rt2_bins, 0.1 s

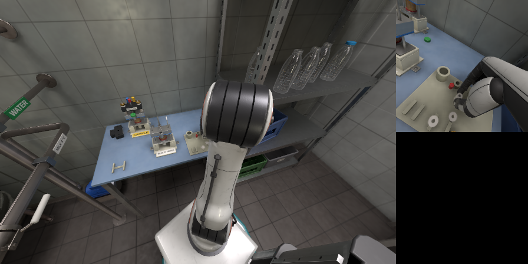R 439 -315 847, 6 20 -98, 96 -29 0, 1, tips 22 49 176, 23 81 178, 9 62 93, -14 58 82, -31 58 75. Base. Camera 3 102 1461, 54 -46 -70, -65 -76 0

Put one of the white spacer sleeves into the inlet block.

0 129 130 144 128 128 129 255 128 128 128 128 128 128 128 128 128 128 129 128 128 128 128 128 128 128
